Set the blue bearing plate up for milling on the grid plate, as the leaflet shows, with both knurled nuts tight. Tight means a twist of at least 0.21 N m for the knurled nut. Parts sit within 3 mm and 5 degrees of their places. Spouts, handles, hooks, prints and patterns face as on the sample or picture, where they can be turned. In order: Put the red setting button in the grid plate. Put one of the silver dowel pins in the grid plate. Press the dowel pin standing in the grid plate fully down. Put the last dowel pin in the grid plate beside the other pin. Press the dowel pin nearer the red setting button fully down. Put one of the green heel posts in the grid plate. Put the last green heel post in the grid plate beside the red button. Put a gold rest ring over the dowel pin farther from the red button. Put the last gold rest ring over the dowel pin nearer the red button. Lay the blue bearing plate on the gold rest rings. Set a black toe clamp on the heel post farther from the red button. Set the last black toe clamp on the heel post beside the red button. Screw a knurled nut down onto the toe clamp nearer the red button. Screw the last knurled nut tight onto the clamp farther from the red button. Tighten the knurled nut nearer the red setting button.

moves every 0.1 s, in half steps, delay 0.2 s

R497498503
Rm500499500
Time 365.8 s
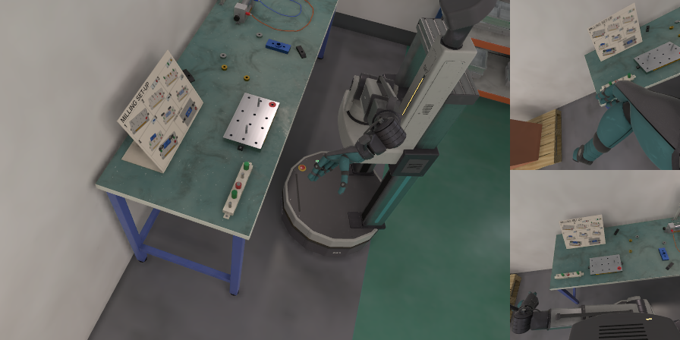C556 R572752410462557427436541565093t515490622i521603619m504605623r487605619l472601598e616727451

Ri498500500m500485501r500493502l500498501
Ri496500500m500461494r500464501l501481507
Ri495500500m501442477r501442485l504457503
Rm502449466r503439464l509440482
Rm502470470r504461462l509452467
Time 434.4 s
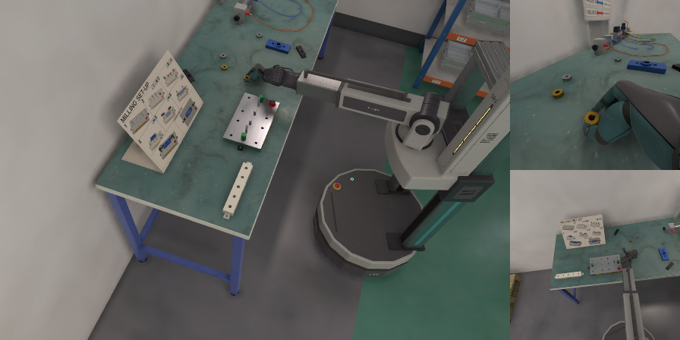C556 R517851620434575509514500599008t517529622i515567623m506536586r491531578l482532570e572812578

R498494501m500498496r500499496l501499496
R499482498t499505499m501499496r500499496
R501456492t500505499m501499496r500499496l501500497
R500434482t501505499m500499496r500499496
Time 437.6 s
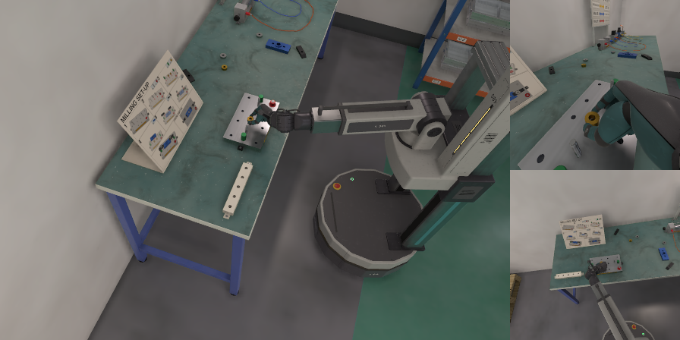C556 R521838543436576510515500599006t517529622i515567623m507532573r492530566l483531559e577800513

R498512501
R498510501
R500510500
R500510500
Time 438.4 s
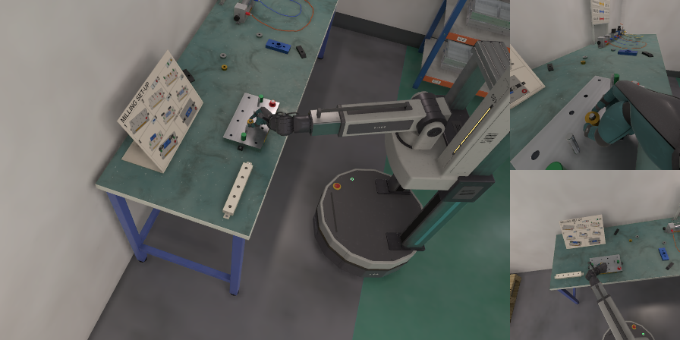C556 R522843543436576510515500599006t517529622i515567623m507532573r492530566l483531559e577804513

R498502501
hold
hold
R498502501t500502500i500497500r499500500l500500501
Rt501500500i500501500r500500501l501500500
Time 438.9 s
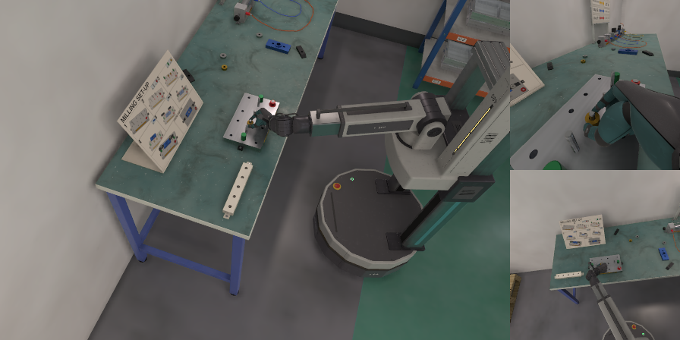C556 R521844543436576510515500599006t517529622i515567623m507532573r492530566l483531559e577805513

R498502501t500499500r500500499l501500500
Rr500500499l501500500
R498502501t500499500i500501500
Rt500498500
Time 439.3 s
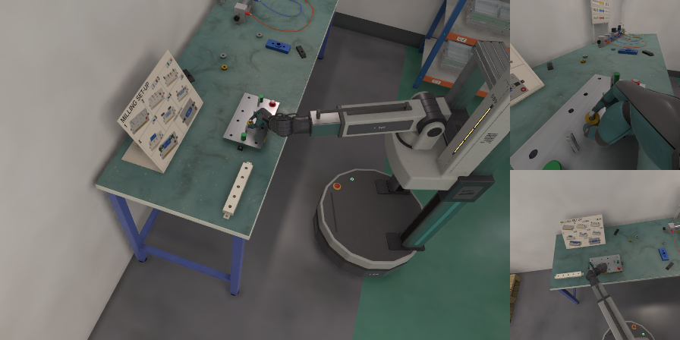C556 R521844543436576510515500599007t517528622i515568623m507532573r492529567l483531558e577805513

Rt500494500i500506500m500500501r500500501l500500501
Rt499490500i500509500m500502505r500500504l500499504
Rt498490500i500510500m499502506r499501507l499501508
Rt497492500i500508500r499501507l500501506
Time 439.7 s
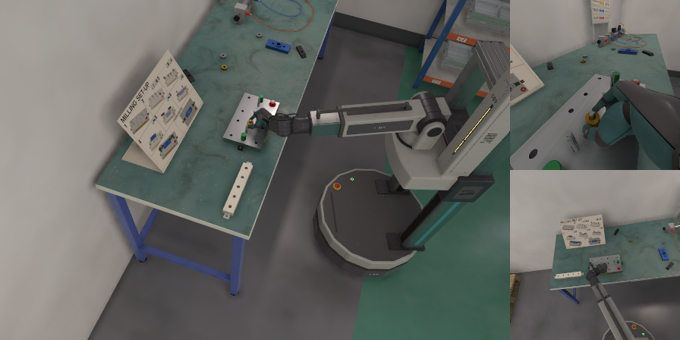C556 R521844543436576510515500599012t517525622i515571623m507533574r492529567l483531559e577806513

R498492501i500503500m500501503r499502506l500501504
R498476501t496496500i499498500m500501503r500501503l500501502
R491462511t499501500i500495500m500501503r500501503l500501502
R479454528t501504500m500501503l500501505
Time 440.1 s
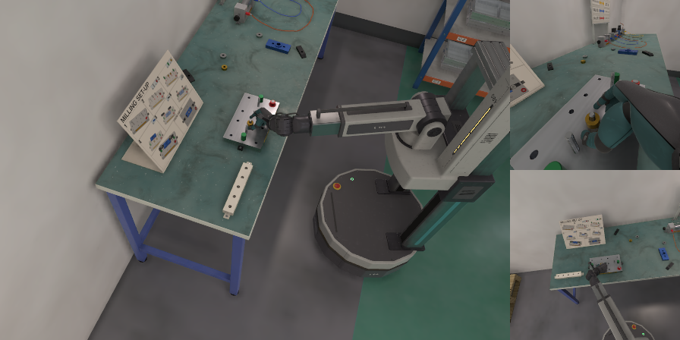C556 R521843543436576510515500599026t515516622i515580623m507535579r492531575l483531566e577805514

R462456551t501504500m500501503
R446466575m500501503
R440478590501500502500
R444484597m500501502
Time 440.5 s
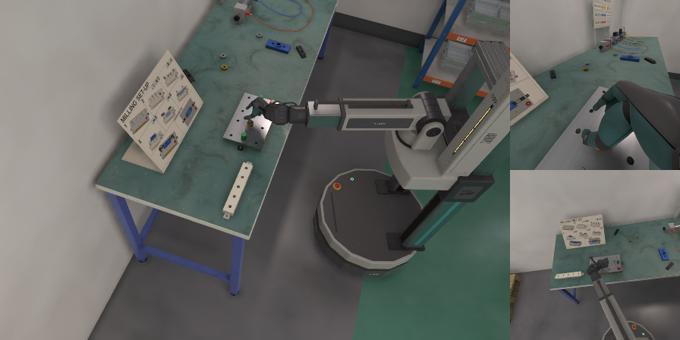C556 R515833551436576509515500599021t515519622i515575623m507536583r492532578l482532570e572797519

R453490603m500500502
R463496608
R472502610
R478506610m500500501
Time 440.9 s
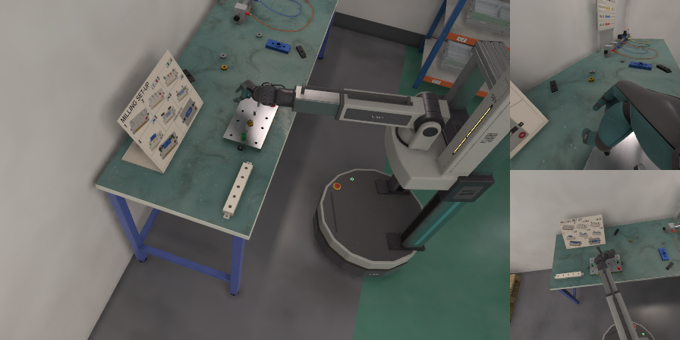C556 R504831573436576509515500599021t515520622i515575623m507536586r492532578l482532570e561794536

R485508612500500503500
R491510613
R493514613501502502500
R496516613
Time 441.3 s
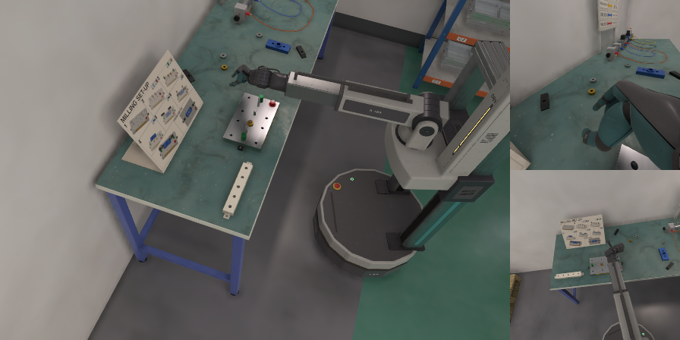C556 R499832598435576509514501599021t515520622i515575623m507536587r492532578l482532570e555795557

R498520606
R496524598501500502500
R493528582
R490530566
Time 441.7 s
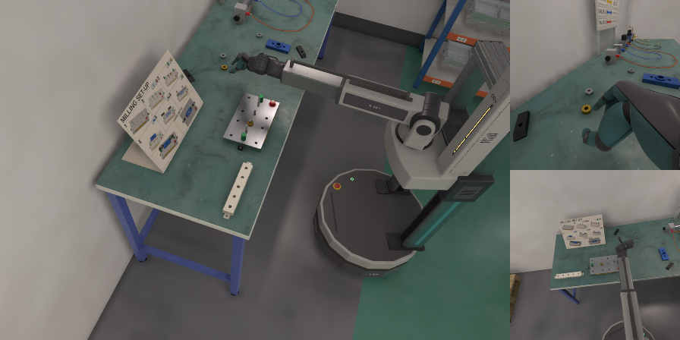C556 R498835622435575509515500599021t515520622i515575623m507536587r492532578l482532570e553798578

R489530546
R486530527
R490522513
hold
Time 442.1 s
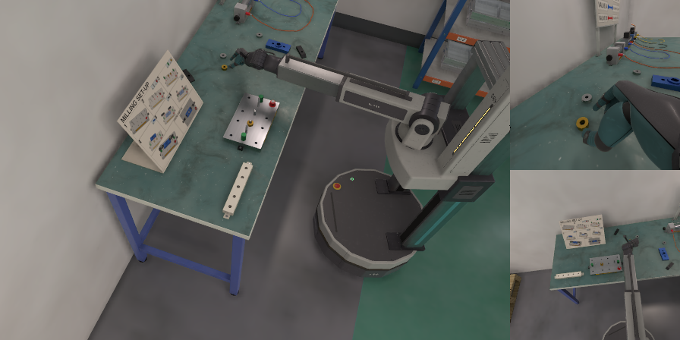C556 R496842635435575510515500599021t515520622i515575623m507536587r492532578l482532570e551804592

hold
hold
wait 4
R486516502
R471532503
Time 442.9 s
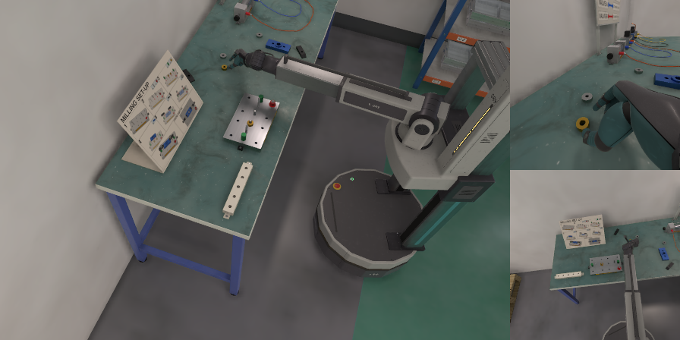C556 R495844636435575510515500599021t515520622i515575623m507536587r492532578l482532570e550806593

R471532503
R479526502
R487514500
hold
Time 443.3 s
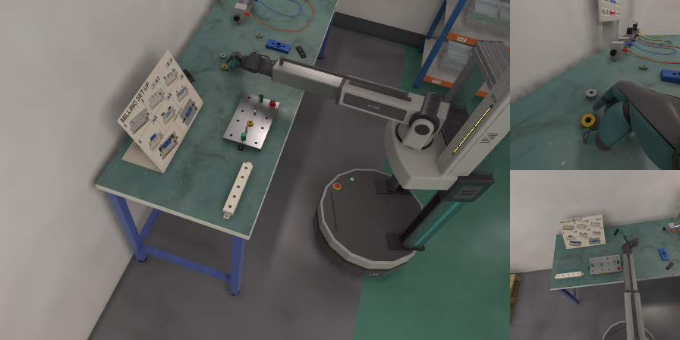C556 R491849636435575510515500599021t515520622i515575623m507536587r492532578l482532570e545811594

hold
R500500500
Rt500501500
Rt500505500i499497500
R497502500t500508500i499493500
Rt500510500i500490500
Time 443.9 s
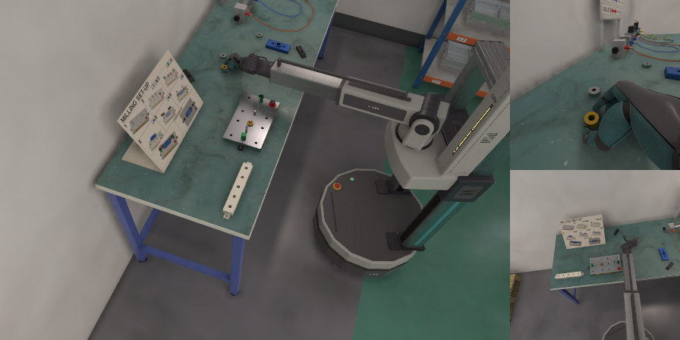C556 R489851636435575510515500599020t515520622i515575623m507536587r492532578l482532570e544812594

Rt500510500i501489499
Rt499510500i501490499
Rt499502499i500497500
Rt500507497i501492499m500499497r500499496l500500498
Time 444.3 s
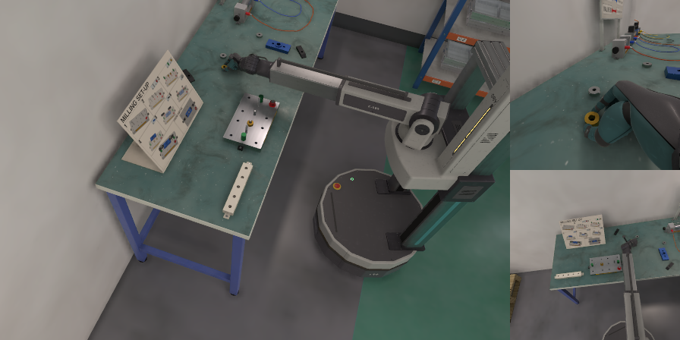C556 R489851636435575510515500599008t516528622i515567623m507536587r492532578l482532570e543812594

R498502501t500513494i502486497m500498496l501499496
Rt500509496i502491498m500498496r500499496
Rt500505498i501495499m500498496r500499496l502499496
R500498500m500498496r500499496l501499496
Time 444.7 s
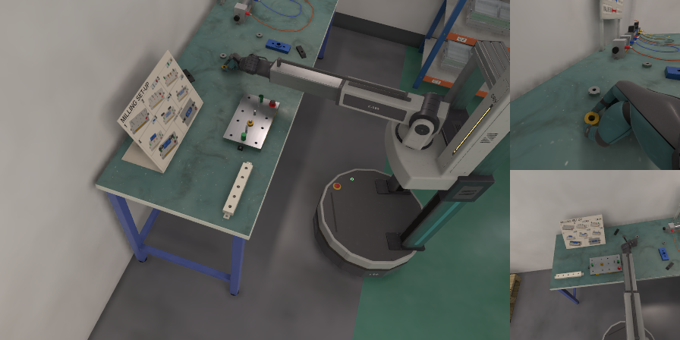C556 R489851637435575510515500599006t516529621i515565623m507535583r492531575l483531567e543812594

R500492500m500499496r500499496
R499480498m500499496r500499496l501500497
R502458493m500499496r500499496
R509436482
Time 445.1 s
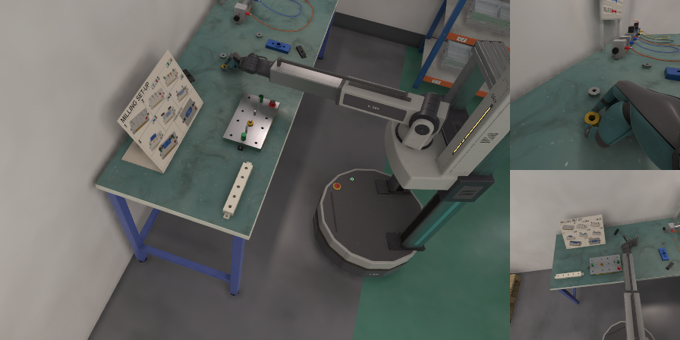C556 R489850637435575510515500599006t516528621i516566623m507533579r492530572l483530563e543812594

R519426460t500507498i500493499m500500497r500500496l500501499
R528424437t501508498i501492499m500500497r500500496l500500498
R535434421t501510497i501490498m500500497r500499496l500500498
R541450413t501511497i502488498m500500496r500500496l500500498
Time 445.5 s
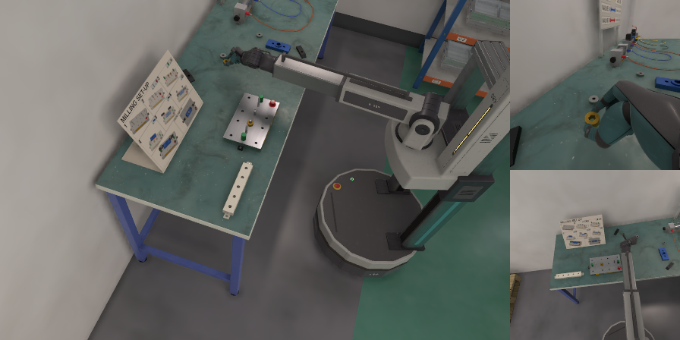C556 R492836630435575510515500599006t516529621i515566623m507532575r492529568l483531560e546801590

R543462406t501513496i502487497
R545472402t501514496m500500497r500500497
R545480402t502516496i502485497
R545488402
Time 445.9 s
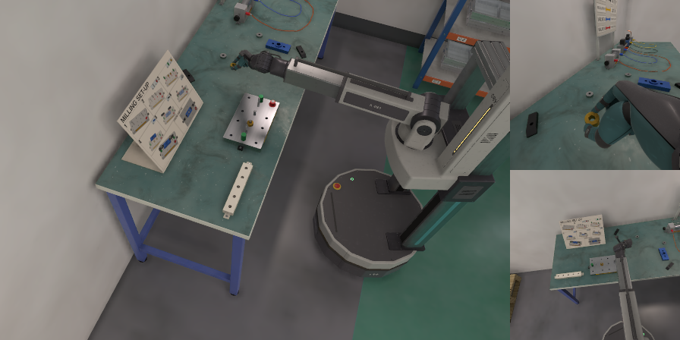C556 R502825610434575510515500599005t516529621i516565623m507533571r492529565l483531557e555791573

R547496400l501500500
R547502397
R545508399
R545514402
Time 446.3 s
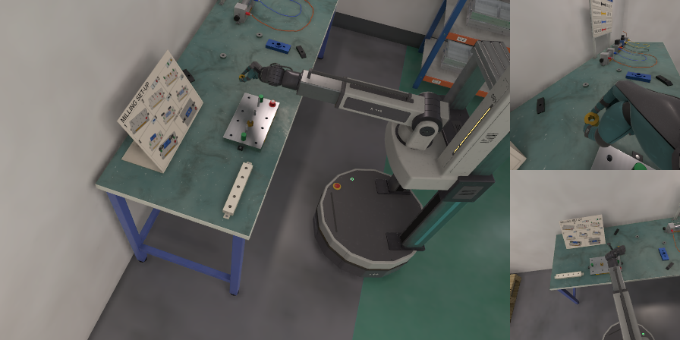C556 R512823588434575510515500599005t516528622i516564622m507532570r492529564l483531557e567788553

R540522408
R535530418
R529538436
R521540451
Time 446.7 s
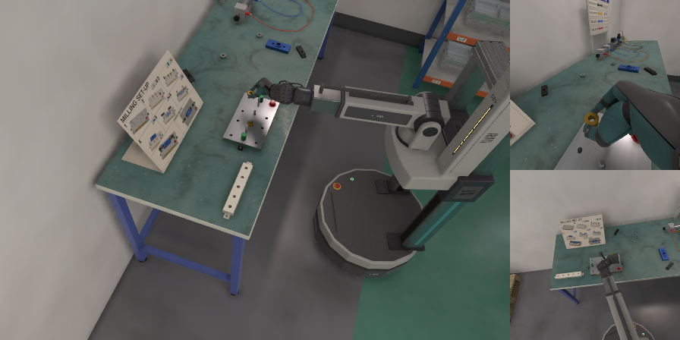C556 R522826567434575511515499599005t516528622i516564622m507532570r492529564l483531556e577790535

R513540468
R507534486
R502520496t501514496i501490498
Rt502513496i501491498
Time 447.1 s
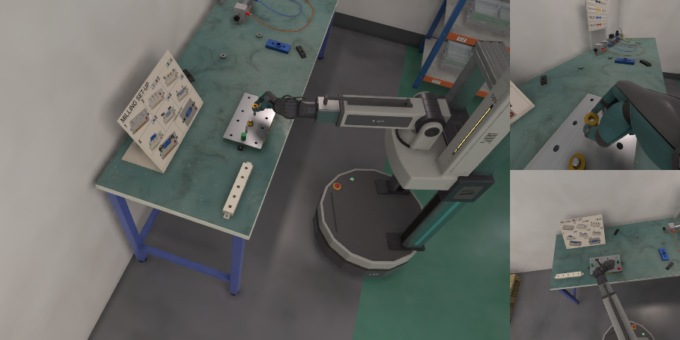C556 R526834558434575511515499599005t516528622i516564622m507532570r492529564l483531556e583797526

Rt502512496i501493498
Rt501509497i500496499m500500501l500500501
Rm500500502r499501500l501500502
Rm500500503l501500503
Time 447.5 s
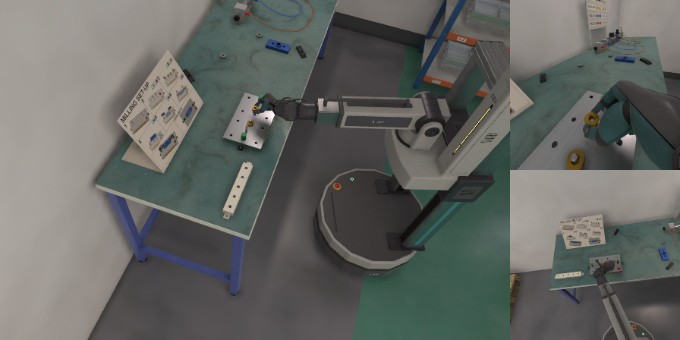C556 R527836558435575510515500599005t516528622i515565623m507532570r492529564l483531556e583799525

Ri501494499r499501501
R497500503
hold
hold
hold
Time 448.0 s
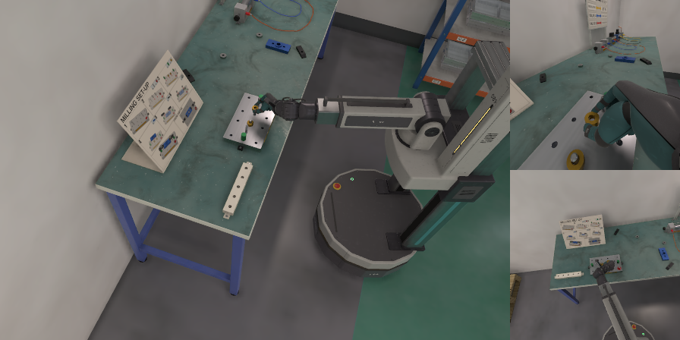C556 R527836558435575510515500599005t516529622i515566623m507533573r492529566l483531558e583799525

R500502500
R500508500503500500500
R499510498504500499500
R499510498
R500512500
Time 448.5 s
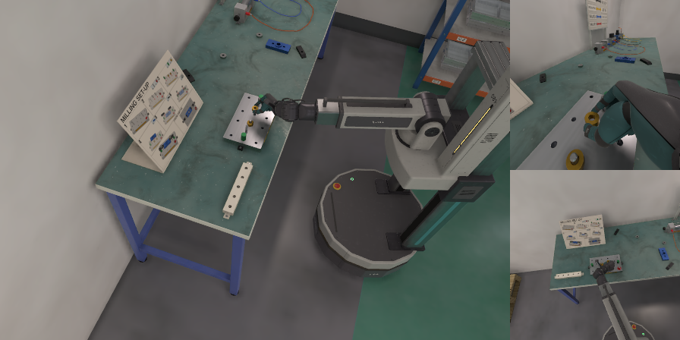C556 R527837558435575511515498599005t516529622i515566623m507533573r492529566l483531559e583800525

R500512503
R498510501
R498510501i501492499m500500501l501500502
R498510501t501509497i501490498m500500499r500500498l501500501
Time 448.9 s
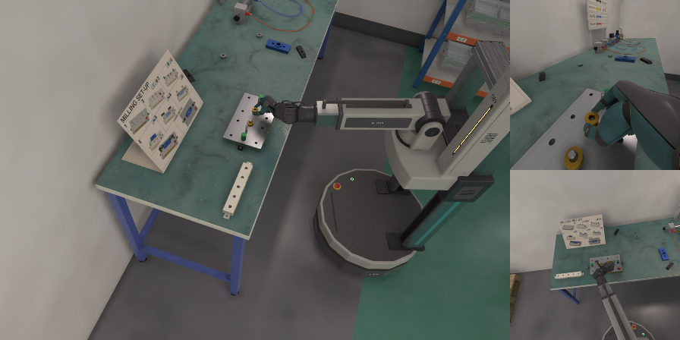C556 R527839558435575512515498599005t516529622i515566623m507533573r492529566l483531559e583802525

R498510501t501511497i502488498m500500498r500500497l501500500
R498512501t501512496i502487497l500500499
R498512501t501514496i502486497m500500498
R498512501t502516495i502485496
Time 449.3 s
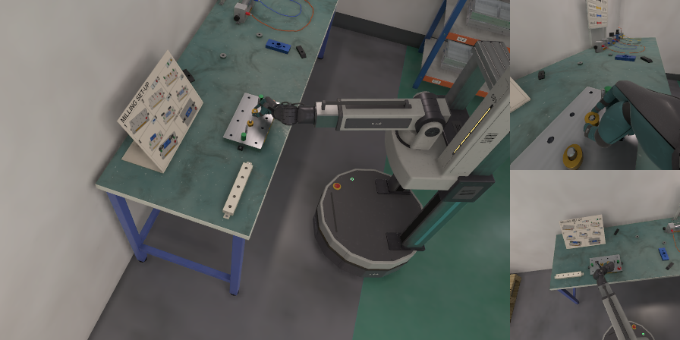C556 R526841558435575512515498599005t516529622i515566623m507533572r492529566l483531558e582804525

R498510501r500500498l501500500
R498508501i502485497m500500499
hold
hold
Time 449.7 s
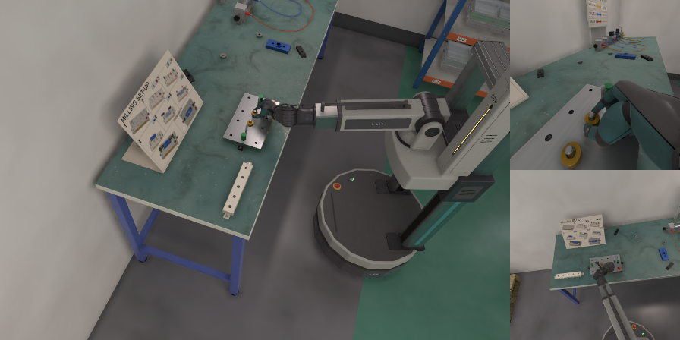C556 R526844558435575512515498599005t516529622i515565622m507533571r492529564l483530557e582806525

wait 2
Rt500508498i501493499r500500499
R498502501t500501500i500501500r500500501l500500501
Rt500499500r499500500l499500500
Rr500500499l501500500
